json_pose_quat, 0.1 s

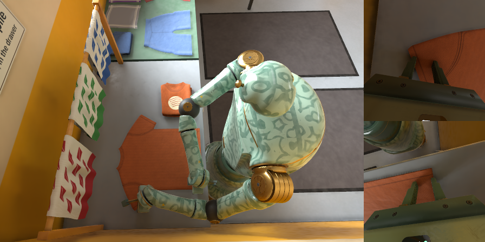R 290 188 816, 0 0 -100, -2 100 0, 35. L 565 264 817, 34 1 -94, 2 -100 0, 40. Base. Camera 353 328 1896, 1 -41 -91, -100 0 -1
{"right": {"position": [0.290, 0.188, 0.816], "rotation": [0.002, 0.009, -1.000, -0.001], "gripper": 0.035}, "left": {"position": [0.565, 0.264, 0.817], "rotation": [0.003, -0.985, -0.012, -0.172], "gripper": 0.040}, "base": [0.000, 0.000, 0.000]}

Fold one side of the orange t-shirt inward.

{"right": {"position": [0.291, 0.188, 0.814]}, "left": {"position": [0.565, 0.263, 0.813], "rotation": [0.001, -0.985, -0.012, -0.172]}}
